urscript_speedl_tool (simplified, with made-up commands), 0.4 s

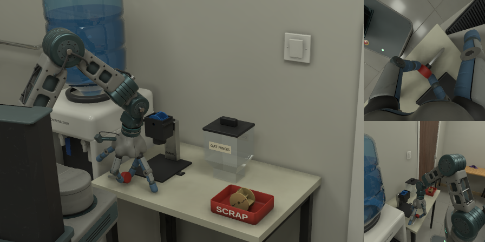R -209 850 1717, -17 98 12, 58 0 81, 29, tips 0 -24 155, 116 0 145, 0 24 157, -116 0 145. Camera 1659, -1 36 93, 100 4 0

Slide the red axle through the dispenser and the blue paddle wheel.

speedl(in_tool([0.004, 0.000, -0.015, 0.00, 0.00, 0.01]), a=5)
rq_move(232)
set_thumb([0.000, 0.000, 0.000])
set_index([-0.021, 0.000, 0.014])
set_middle([0.000, 0.000, 0.000])
set_ring([0.019, 0.000, 0.014])
